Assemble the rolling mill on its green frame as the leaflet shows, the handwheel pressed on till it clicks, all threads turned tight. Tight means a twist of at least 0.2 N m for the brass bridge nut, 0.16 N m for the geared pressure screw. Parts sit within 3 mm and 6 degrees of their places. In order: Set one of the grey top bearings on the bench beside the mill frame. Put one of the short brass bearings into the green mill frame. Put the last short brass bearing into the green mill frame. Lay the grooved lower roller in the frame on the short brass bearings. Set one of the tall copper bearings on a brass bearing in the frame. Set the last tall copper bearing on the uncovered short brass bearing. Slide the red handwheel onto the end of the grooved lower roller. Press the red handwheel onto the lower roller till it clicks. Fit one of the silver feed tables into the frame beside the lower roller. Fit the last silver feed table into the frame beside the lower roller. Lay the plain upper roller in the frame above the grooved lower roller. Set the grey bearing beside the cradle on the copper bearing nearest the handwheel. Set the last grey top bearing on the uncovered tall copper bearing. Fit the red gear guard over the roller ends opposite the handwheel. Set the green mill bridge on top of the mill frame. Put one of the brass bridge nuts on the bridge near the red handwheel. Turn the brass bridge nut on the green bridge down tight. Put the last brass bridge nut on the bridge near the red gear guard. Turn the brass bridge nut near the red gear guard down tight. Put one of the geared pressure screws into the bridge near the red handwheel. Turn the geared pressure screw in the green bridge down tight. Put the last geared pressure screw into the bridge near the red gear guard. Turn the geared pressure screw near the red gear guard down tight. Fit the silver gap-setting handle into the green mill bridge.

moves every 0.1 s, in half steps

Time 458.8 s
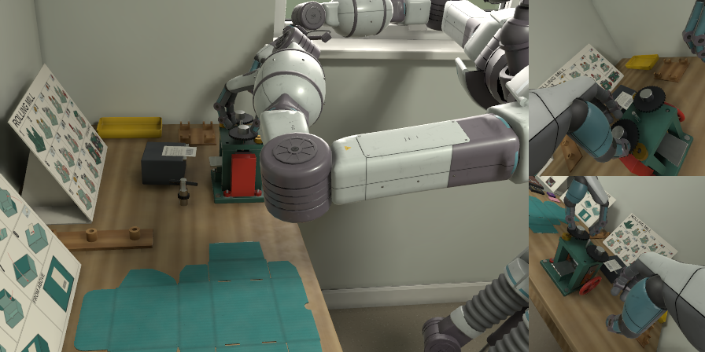C527 R504634647488599492418486445037t521529653i533587654m509586654e639578699 L489631582493600505592508463044t524474653i533410654m509410654e515602456

L500498500494500487500t498501500
L503500503495500488500
L503500500t498499499
L502500499499502498500
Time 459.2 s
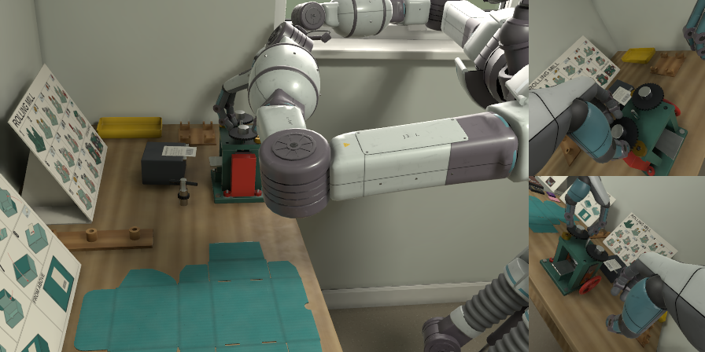C527 R504634648488599492418486445037t521529653i533587654m509586654e639578699 L490631582500600502593500463045t522475653i533410654m509410654e515602457

Lt499499500
hold
Lt500499500i500501500m500502500
L504502499t500495500i500504500m500504500
